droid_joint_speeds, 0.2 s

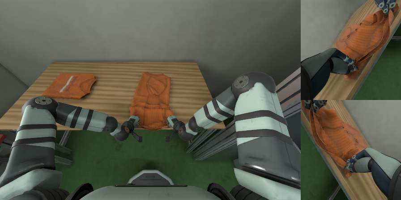R joints 109 17 20 125 -1 56 -36, 440 -119 35, 16 4 -99, 95 27 17, 0, tips 12 36 105, 19 42 106, 2 40 105, -10 38 102. L joints 90 34 52 124 22 60 -46, 438 83 38, 16 -6 -99, -95 27 -17, 0, tips 13 -31 105, 18 -43 106, 3 -43 107, -11 -39 102. Torso joints 762. Base. Head 0 52. Camera 130 0 688, 61 0 -79, 0 -100 0

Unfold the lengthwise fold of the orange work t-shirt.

[0.00, 0.00, 0.00, 0.00, 0.00, 0.00, 0.00, 1.00, 0.000, 0.000, 0.000, 0.000, 0.000, 0.000, 0.000, 0.000, 0.000, 0.000, 0.000, 0.000, 0.01, 0.00, 0.00, -0.01, -0.01, -0.02, -0.01, 1.00, 0.000, 0.000, 0.000, 0.000, 0.000, 0.000, 0.000, 0.000, 0.000, 0.000, 0.000, 0.000, 0.000, 0.000, 0.000, 0.00, 0.00, 0.00]
